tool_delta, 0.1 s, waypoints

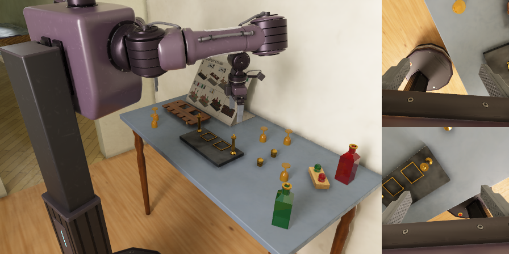R 161 525 1049, 0 100 0, 12 0 -99, 110. L -235 526 1309, 0 100 -1, 99 0 10, 110. Base. Camera 780, -1 49 87, 100 3 0

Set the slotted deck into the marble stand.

R500500500501500500500 L499501500500500501500 B611480384
